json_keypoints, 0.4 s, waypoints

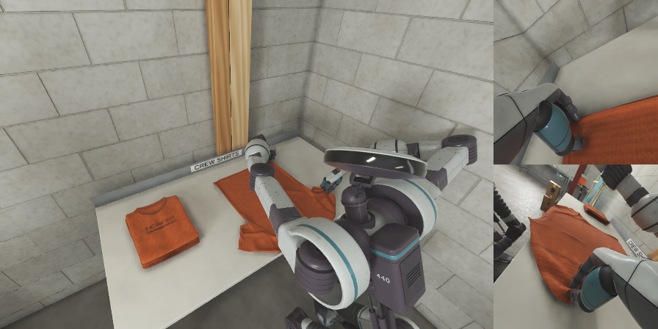R 476 -423 29, 1 0 -100, 28 96 0, 0, tips 22 52 151, 31 68 154, 6 66 153. L 919 -298 23, 2 -5 -100, -34 94 -5, 33, tips 21 -32 153, 30 -85 155, 6 -85 154. Base. Camera -85 572 1004, 66 -44 -61, -54 -84 2
{"right": {"points": [474.2, -422.8, 148.6, 472.9, -432.4, 28.6, 478.6, -413.2, 28.7], "thumb": [22.5, 51.8, 150.8], "index": [30.7, 68.3, 153.9], "middle": [6.2, 66.2, 152.6]}, "left": {"points": [916.7, -292.6, 142.4, 909.9, -273.2, 21.3, 927.8, -322.8, 23.9], "thumb": [21.4, -32.0, 153.2], "index": [30.1, -84.8, 154.9], "middle": [6.4, -85.4, 154.3]}, "base": [0.0, 0.0, 0.000]}

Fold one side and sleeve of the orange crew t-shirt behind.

{"right": {"points": [474.9, -423.1, 148.5, 473.6, -432.7, 28.4, 479.2, -413.5, 28.5], "thumb": [24.1, 68.7, 143.8], "index": [29.4, 53.8, 147.9], "middle": [5.8, 61.9, 150.6]}, "left": {"points": [915.3, -288.6, 138.5, 911.6, -278.4, 17.7, 923.1, -310.4, 19.5], "thumb": [22.7, -46.6, 149.8], "index": [29.6, -74.2, 152.0], "middle": [5.9, -80.4, 152.8]}, "base": [0.1, 0.0, 0.000]}
